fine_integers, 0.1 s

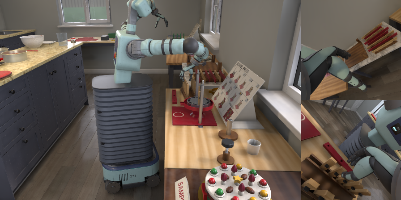R 406 -184 130, 0 0 -100, -99 16 0, 30, tips 13 18 105, 18 61 106, 3 61 105. L 378 415 429, 0 0 -100, -100 0 0, 81, tips 13 10 103, 18 -89 104, 3 -90 105. Base. Camera -134 -1648 629, 18 91 -39, 98 -20 -2
40612,-18408,13008,20396,-23883,49,2995,1262,1814,10477,1776,6070,10556,324,6067,10517,37781,41546,42879,22210,-22215,-13,8060,1268,1035,10330,1783,-8905,10425,345,-8955,10525,0,0,0

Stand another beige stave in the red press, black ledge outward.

40635,-18377,12673,20388,-23888,52,2203,1262,2364,10477,1776,5570,10556,324,5667,10517,37779,41529,42887,22208,-22214,-15,8060,1268,1035,10330,1783,-8905,10425,345,-8954,10525,1,-10,1
